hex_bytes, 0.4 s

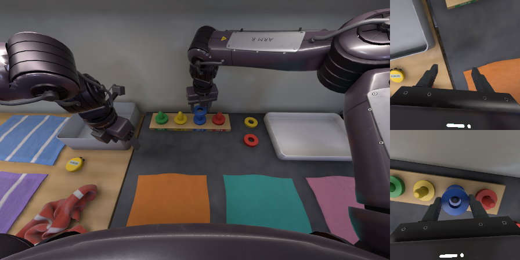R 23 431 445, -3 98 17, 98 0 21, 58. L -224 391 252, 3 100 9, 94 0 -34, 73. Base. Head 0 52. Camera 522, 0 79 61, 100 0 0

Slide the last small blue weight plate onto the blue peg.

7F17FF83B8027FC7E48B5800800800800800800574800800800800800
